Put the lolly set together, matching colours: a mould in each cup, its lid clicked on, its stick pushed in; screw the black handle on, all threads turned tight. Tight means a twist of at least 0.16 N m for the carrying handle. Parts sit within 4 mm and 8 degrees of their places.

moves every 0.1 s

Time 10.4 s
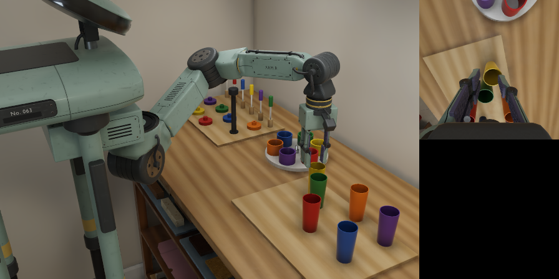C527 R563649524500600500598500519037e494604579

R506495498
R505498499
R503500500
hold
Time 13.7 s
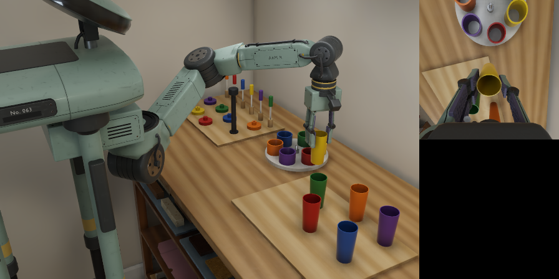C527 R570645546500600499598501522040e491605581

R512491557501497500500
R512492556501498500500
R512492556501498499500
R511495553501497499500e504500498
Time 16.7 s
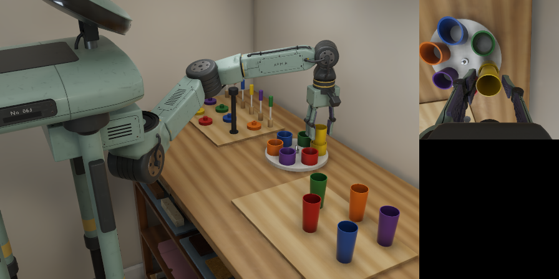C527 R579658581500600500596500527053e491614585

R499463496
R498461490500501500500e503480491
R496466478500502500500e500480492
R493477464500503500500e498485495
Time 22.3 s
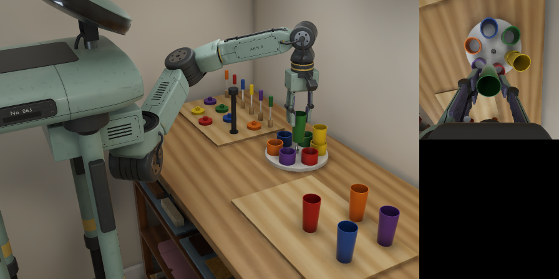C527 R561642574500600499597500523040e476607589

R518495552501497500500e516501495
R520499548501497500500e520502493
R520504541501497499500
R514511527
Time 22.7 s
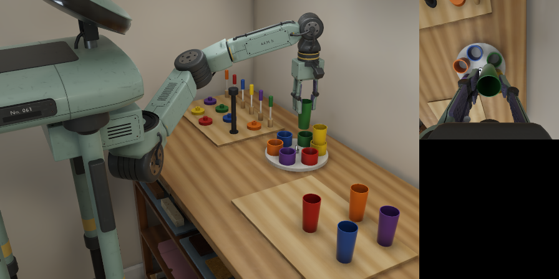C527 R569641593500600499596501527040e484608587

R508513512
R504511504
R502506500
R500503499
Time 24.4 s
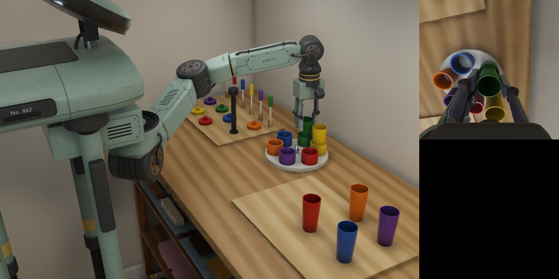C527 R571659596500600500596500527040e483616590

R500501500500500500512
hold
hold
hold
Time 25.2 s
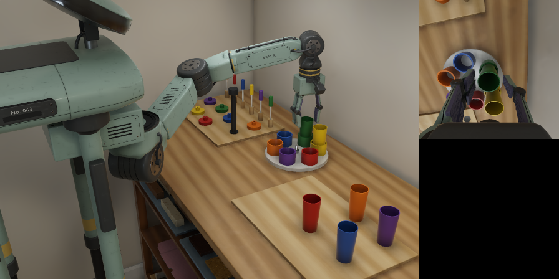C527 R571653596500600500596500527058e484614589

R502463488e508481490
R505472474e507482490
R507480461500501500500e507486491
R509488450e509491492
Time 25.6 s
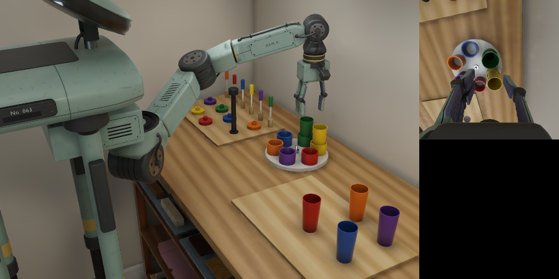C527 R573641587501600500596499527058e486607585

R510494446500502501500e510495492
R510498445e513495491
R510499445499501500500e514496491
R510499445499501500500e516496489
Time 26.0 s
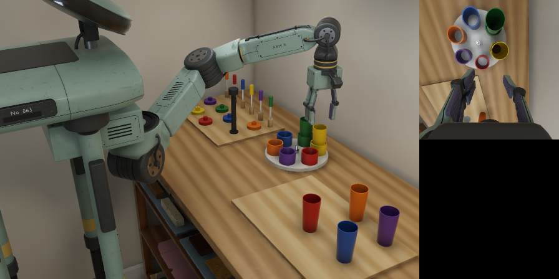C527 R576639564500600500597500525058e491605581

R510499445499502500500e518496487
R510500444e520496485
R510499446500501500500e521496483
R510499446500501500500e522496481
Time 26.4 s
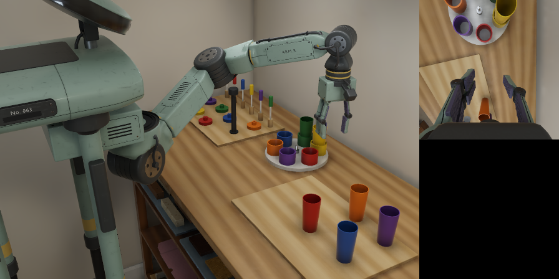C527 R579639541500600500597500523058e499603574

R510499446500502500500e523496479
R510499445e524497477
R510499444e524497475
R510501446499501500500e524498473
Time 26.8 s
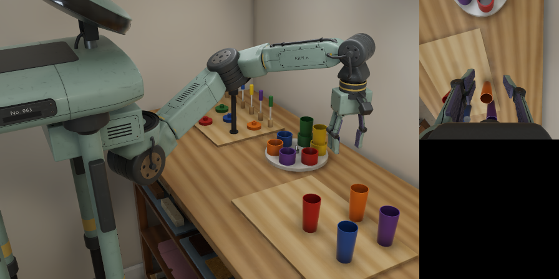C527 R582638518500600501598500521058e509601564

R510503447499502500500e523499472
R508510453e520503476
R507517460500501499500e517506482
R505521476e511508491
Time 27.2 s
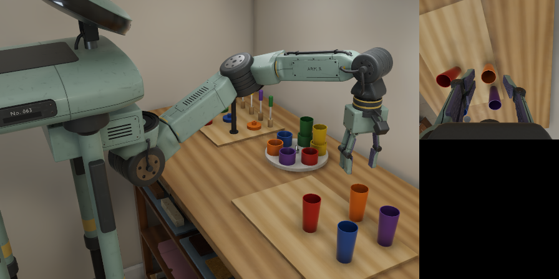C527 R585642498500600500598500519058e517602554

R502519488
R501513498
R500507500
hold
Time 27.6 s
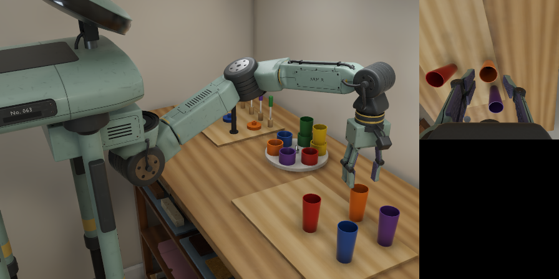C527 R586648495500600500598500519058e519604553

hold
hold
R500514501
R499528501
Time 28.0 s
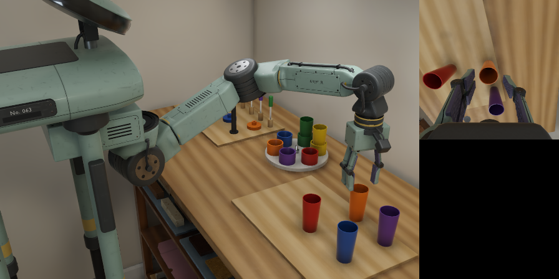C527 R585652495500600500598500519058e519605554

R499531501
R500523500
R500513499e500504502
R500505500e500499500
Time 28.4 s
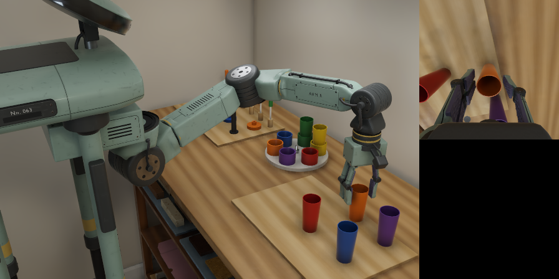C527 R585660495500600500598500519058e520610556

hold
R500499500499500500479
hold
hold
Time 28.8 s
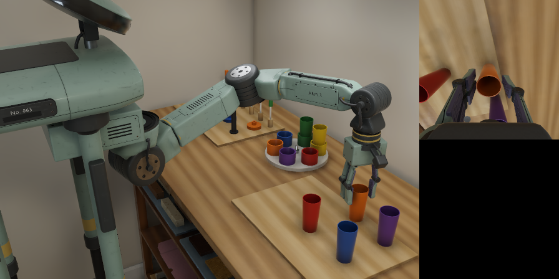C527 R585660496500600499598500519050e519610557

hold
hold
hold
hold
hold
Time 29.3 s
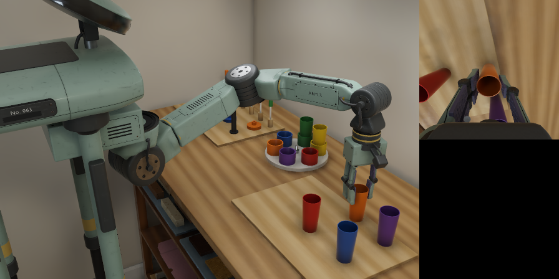C527 R585660495500600499598500519040e519610557

R499488502
R497476506
R491471517
R485475529e480487517
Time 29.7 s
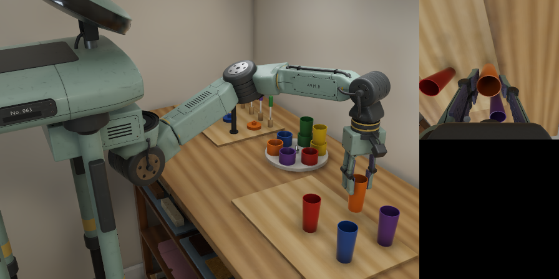C527 R584652498500600499598500519040e517607558

R480482541500499500500e472489526
R477488545500498501500e470494529
R476492548e468498530
R476494548500499501500e466499529
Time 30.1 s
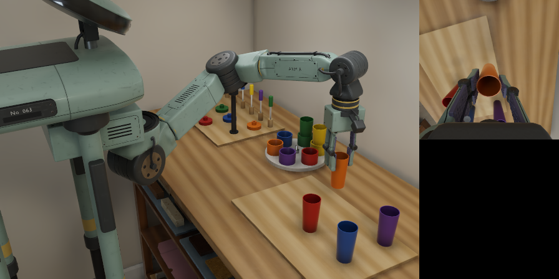C527 R576646516500600499598500521040e505604570

R475495548501499500500
R475495549501498500500
R476495548
R476495549500498501500e465502520
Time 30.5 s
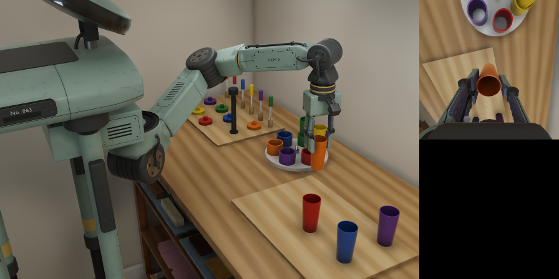C527 R566644537501600500597499523040e491605582

R475495548e465501517
R475495547500499501500e465502515
R476495547500499501500e467504513
R476495549500498501500e467504512
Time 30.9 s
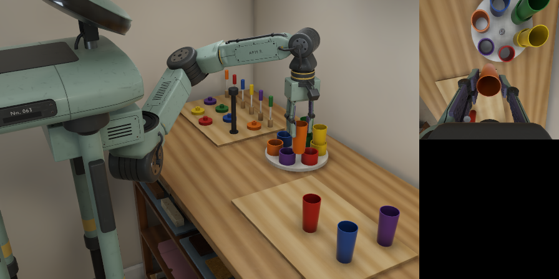C527 R557642557500600499597500524040e476606589

R476495548e469504510
R476496548501498500500e470503508
R478500543
R481505537
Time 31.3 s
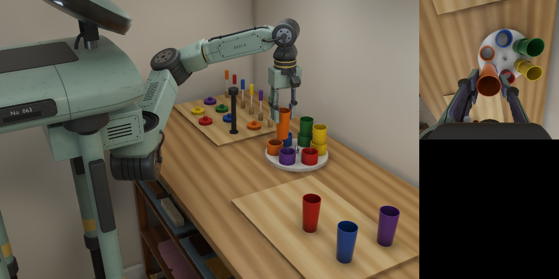C527 R548641577500600500596500527040e464608593

R488511524
R495514512500499500500
R499511504
R500506500
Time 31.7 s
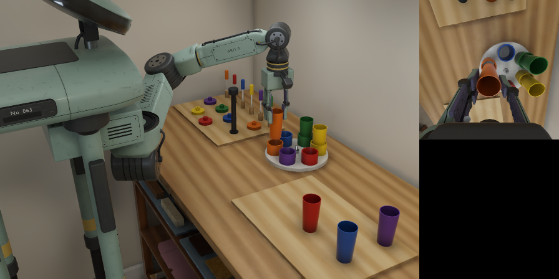C527 R545645584500600500596500527040e460612595

hold
hold
hold
R500509499
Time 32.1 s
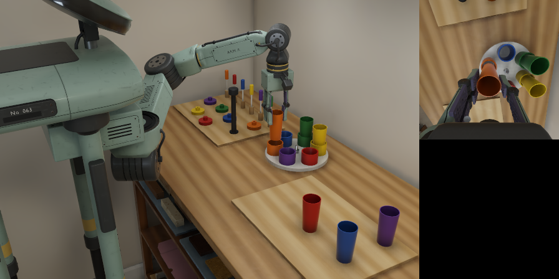C527 R545646584500600500596500527040e459612595

R499518499e497505502
R499526500e494502501
R500525500e493495499
R500520500e495498500
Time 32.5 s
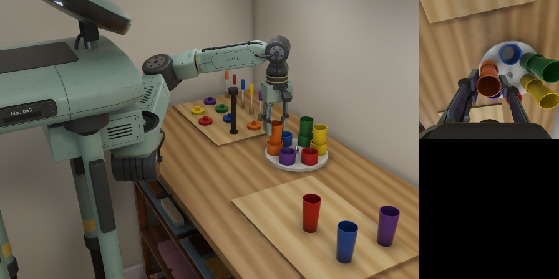C527 R545656583500600500596500528040e457613596

R500514500
R500508500
hold
hold
R500501500500500501512
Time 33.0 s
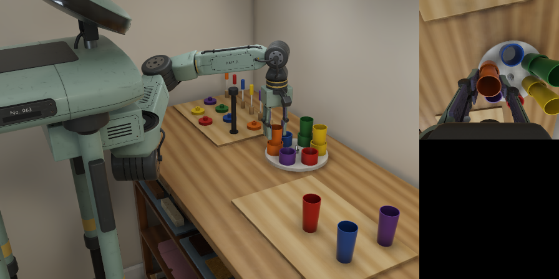C527 R545659583500600500596500527040e457614596

hold
hold
hold
hold
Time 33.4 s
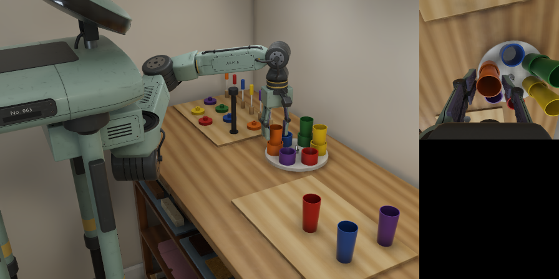C527 R545659583500600500596500527052e457614596

hold
R500491500500500500506
R500476500
R501463496500501500500
R501461490500502500500e505479492
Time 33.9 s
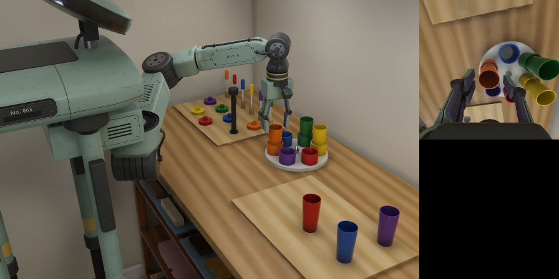C527 R545650583500600500596500527058e458610595

R503468478500503500500
R505477462500505500500
R507486450500506500500
R508493443500507500500e519489492
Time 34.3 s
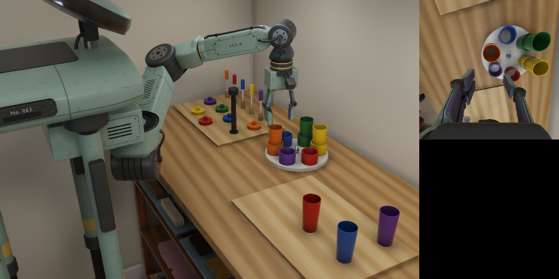C527 R546640569500600500598500521058e462604592

R508497442500507500500e521489491
R508499441500508500500e524491491
R508499442499508500500e526492490
R508499442499508500500e528490487
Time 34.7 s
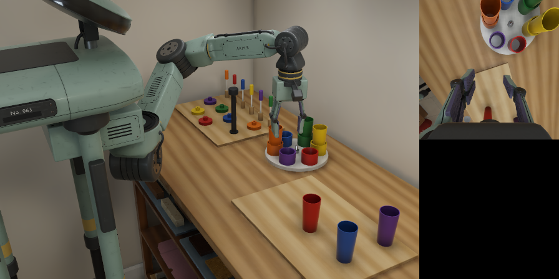C527 R549639544500600501600500510058e472599587

R508499443499507500500e531493486
R508499442499507500500e540505487
R508499441499508500500e542507485
R508499442500508500500
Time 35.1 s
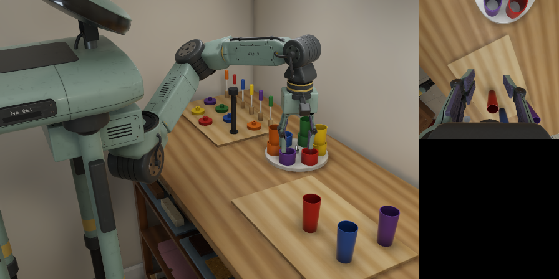C527 R551639520500600500600500499058e487599581

R508499442500507500500
R508501442499507500500
R507506445499507500500e537504474
R507512451499507499500e537513476
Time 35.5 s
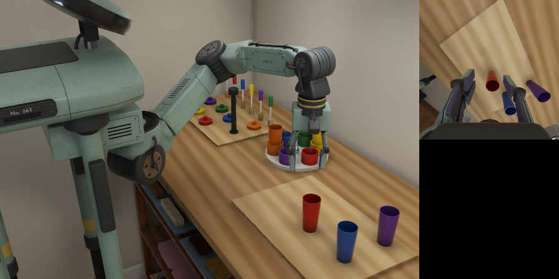C527 R553639497499600500599501489058e502597568

R505518463500505499500e529515482
R503522479500503500500e517512491
R501518491
R500511498
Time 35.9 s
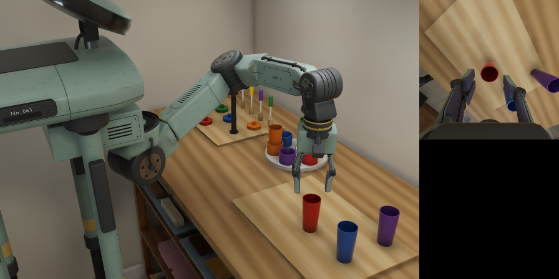C527 R554647486500600501599501484058e511602563

R500505500
hold
hold
R500500500
hold
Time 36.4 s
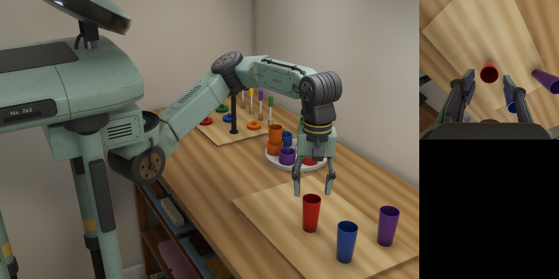C527 R554648486500600500599500484058e511603563

R500508500
R501521500
R501528500499500500500
R501527500
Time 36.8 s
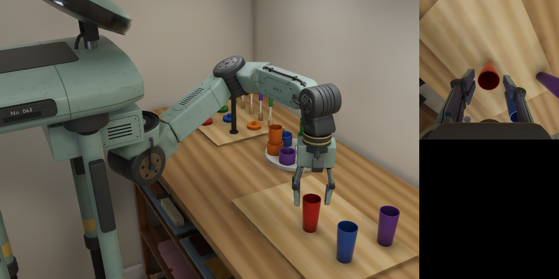C527 R554656486500600500599500484058e512606564

R500518500
R500508500
hold
hold
R500500500500500500479
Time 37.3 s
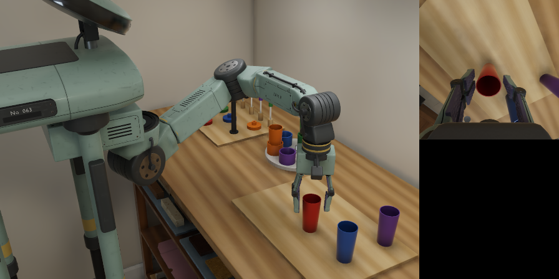C527 R554660486500600500599500484058e512609565

hold
hold
hold
hold
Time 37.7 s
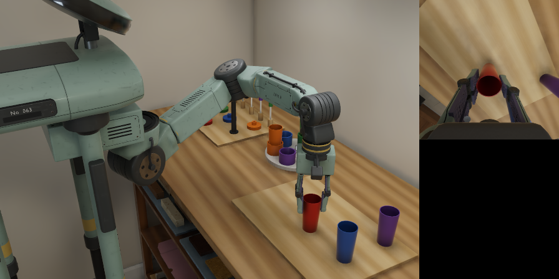C527 R554660486500600500599500484041e512609565

hold
hold
hold
R500487503e496492500
R501474508500499500500e492486501
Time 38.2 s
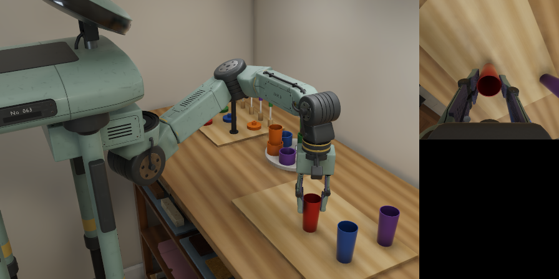C527 R554658486500600500599500484040e512608565

R503469522500496500500
R505475537500494500500
R507482549500493500500
R508488555500492500500
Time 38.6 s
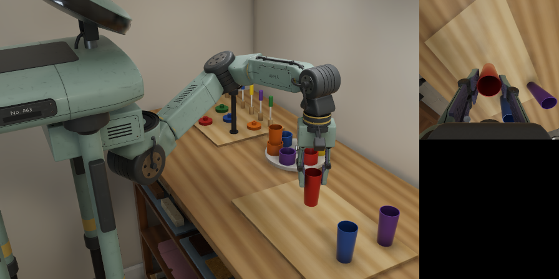C527 R557647500500600499600500491040e504605571

R508492556501491500500e474501520
R509493557501491500500e475500517
R508493557501491500500e477500515
R508494557501491500500
